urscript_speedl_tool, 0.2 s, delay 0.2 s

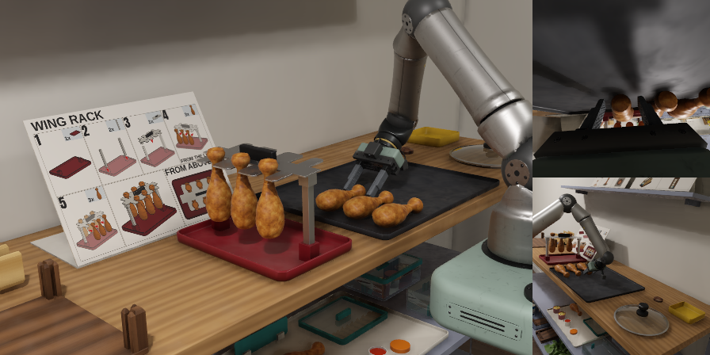R 210 489 1512, -54 65 -54, 71 1 -70, 58. Camera 514, -1 29 96, 100 3 0

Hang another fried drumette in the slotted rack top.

speedl(in_tool([0.000, 0.000, 0.000, 0.00, 0.00, 0.00]), a=5)
rq_move(214)
